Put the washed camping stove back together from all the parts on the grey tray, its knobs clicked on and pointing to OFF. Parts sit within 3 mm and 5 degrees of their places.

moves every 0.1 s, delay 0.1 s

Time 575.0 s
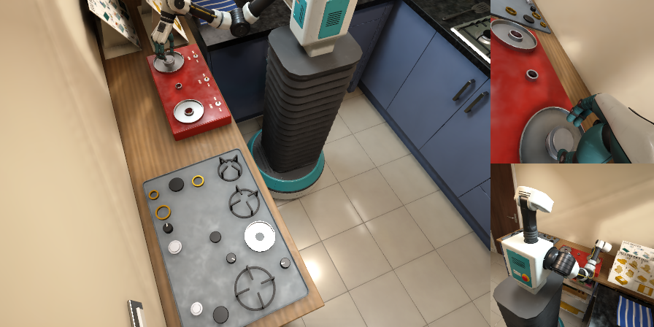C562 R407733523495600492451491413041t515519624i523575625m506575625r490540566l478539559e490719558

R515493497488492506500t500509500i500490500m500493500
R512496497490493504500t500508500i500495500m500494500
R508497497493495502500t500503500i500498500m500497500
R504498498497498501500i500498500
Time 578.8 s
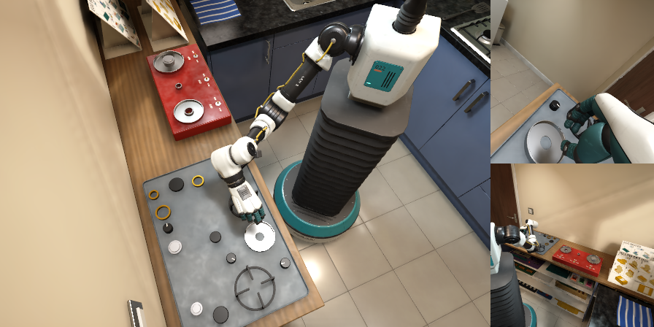C562 R503736329515596477553472420017t515531624i524563625m506563625r490540566l479539560e522720422

R493535503500493500500
R499529502
R501519501
R502509501
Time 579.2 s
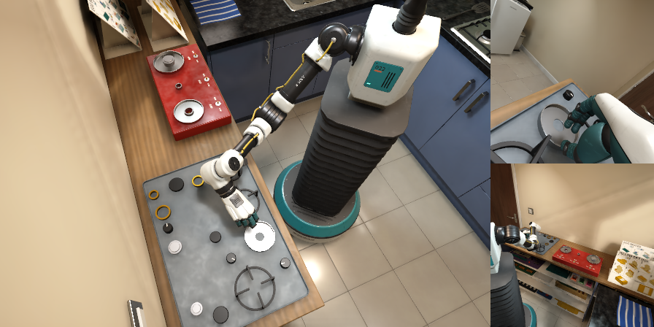C562 R499750330518596479562472427017t515531624i524563625m506563625r490540566l479539560e521717419

hold
hold
hold
R502504499
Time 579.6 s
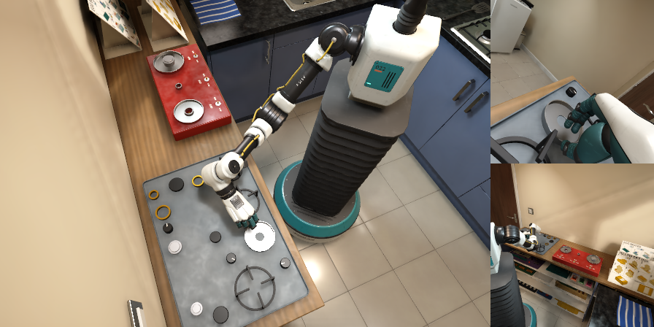C562 R499753330518596479562472427017t515531624i524563625m506563625r490540566l479539560e521718419

R504509499
R504512499
R502511500
R501509501
